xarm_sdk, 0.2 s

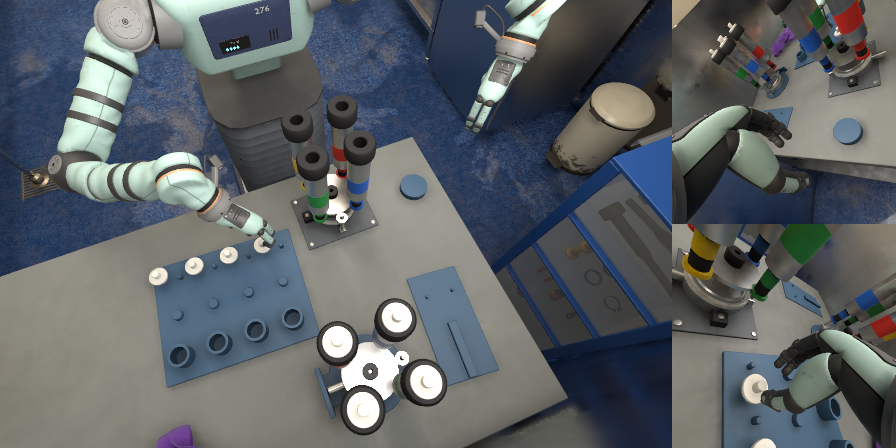R 537 -124 882, 0 1 -100, 71 71 0, 29, tips 13 18 105, 20 60 105, 5 61 105. L 502 358 1003, 0 0 -100, -71 71 0, 43, tips 13 -11 104, 20 -67 105, 5 -67 105. Base. Camera 878 -62 1578, -40 13 -91, 35 94 -2
right.set_servo_cartesian([537.4, -124.0, 882.0, 179.8, -0.3, 135.2])
right.set_gripper_position(310)
right.move_thumb(12.8, 18.3, 104.6)
right.move_index(19.5, 60.0, 105.3)
right.move_middle(5.2, 60.5, 105.3)
left.set_servo_cartesian([501.9, 357.6, 1003.0, -179.8, -0.1, -135.1])
left.set_gripper_position(458)
left.move_thumb(13.0, -11.2, 104.1)
left.move_index(20.4, -67.4, 105.2)
left.move_middle(5.3, -67.2, 105.2)
base.move(0.0, 0.0, 0.0)

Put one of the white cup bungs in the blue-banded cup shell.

right.set_servo_cartesian([537.1, -123.7, 872.6, 179.8, -0.2, 135.1])
right.move_thumb(12.6, 17.8, 104.8)
right.move_index(19.5, 60.2, 105.3)
right.move_middle(5.2, 60.6, 105.0)
left.set_servo_cartesian([501.9, 357.8, 1002.5, -179.8, -0.1, -135.1])
left.set_gripper_position(459)
left.move_thumb(13.4, -11.2, 104.1)
left.move_index(20.4, -67.5, 105.1)
left.move_middle(5.2, -66.9, 105.2)
base.move(0.1, 0.0, 0.0)
